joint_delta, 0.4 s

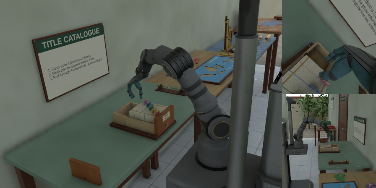R joints 140 -28 105 99 51 54 -51, 503 -117 155, -14 1 -99, 99 0 -14, 38, tips 12 14 105, 18 64 105, 4 65 105. Torso joints 501. Base. Camera -227 832 677, 55 -74 -39, -82 -57 -7

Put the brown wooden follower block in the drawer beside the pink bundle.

R469534481530506461482501t500499500i500500500m500500500 B500500500
